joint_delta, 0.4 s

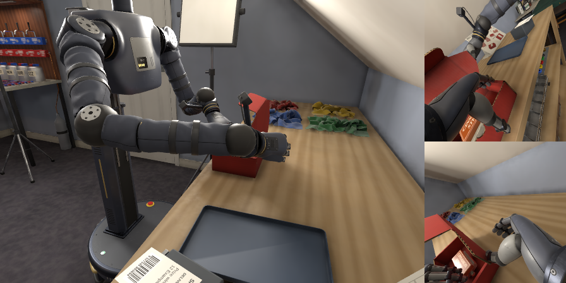R joints 47 38 -48 68 117 -54 -4, 611 -131 898, -31 81 -50, 93 35 0, 45, tips 15 17 124, 21 78 126, 4 78 125, -13 78 122, -27 81 109. L joints 14 15 -46 116 14 -61 9, 439 -56 824, 20 -21 -96, -67 68 -29, 96, tips 15 12 123, 21 -109 123, 4 -106 125, -13 -107 122, -28 -105 102. Torso joints 681. Base. Camera 684 -795 1177, -32 87 -39, 94 35 0

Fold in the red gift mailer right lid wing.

R425626430766326785802502t500498500i500501500m500501500r500500500l500500500 L506496497488503484500493t500499500i500513504m500500500r500501500l499501500 B500500500
